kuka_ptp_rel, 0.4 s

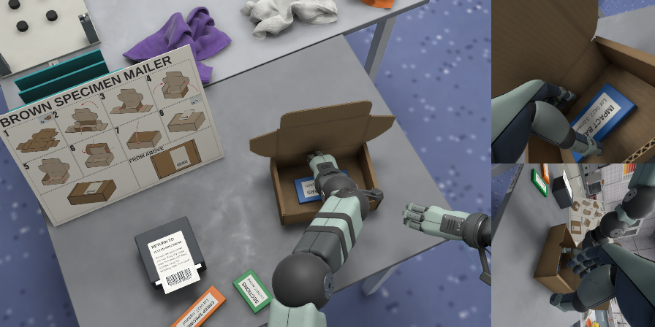R joints 143 58 12 131 -3 9 -112, 460 -190 137, 46 3 -89, 37 90 22, 46, tips 13 10 105, 18 68 105, 3 69 105, -10 69 102. L joints 107 -17 33 62 35 -3 -2, 624 -45 52, 0 0 -100, -100 6 0, 75, tips 13 5 104, 17 -81 107, 3 -84 105, -11 -84 102. Torso joints 694. Base. Camera 179 221 1287, 39 -8 -92, -23 -97 -2

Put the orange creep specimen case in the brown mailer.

R: PTP_REL {A1 -0.16, A2 -0.19, A3 0.17, A4 -0.06, A5 -0.02, A6 0.06, A7 0.15}
R: GRIP(46.1)
L: PTP_REL {A1 10.38, A2 6.37, A3 2.68, A4 12.16, A5 0.71, A6 0.03, A7 0.93}
L: GRIP(74.3)
L: SET_thumb({thumb_x -0.1, thumb_y -3.5, thumb_z 0.1})
L: SET_index({index_x -0.2, index_y -1.5, index_z 0.4})
L: SET_middle({middle_x 0.1, middle_y 2.3, middle_z -0.2})
L: SET_ring({ring_x 0.0, ring_y 1.2, ring_z 0.0})
